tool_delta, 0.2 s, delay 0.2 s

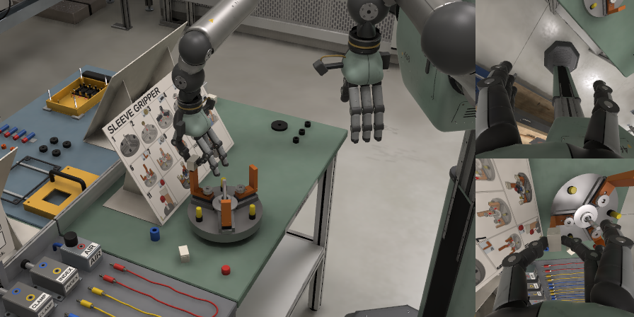R -118 937 1296, 0 100 -1, 89 -1 -46, 16, tips 0 -18 145, 23 78 145, 0 16 146, -23 78 145. L 233 679 1089, 0 100 0, -14 0 99, 126, tips 0 76 145, 23 -74 147, 0 -74 147, -23 -74 147. Base. Camera 1119, 0 59 81, 100 1 0

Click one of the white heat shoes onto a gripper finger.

R501498502500501500485t500513495i500500500m500481492r500500500 L500500500500500500500 B500500500
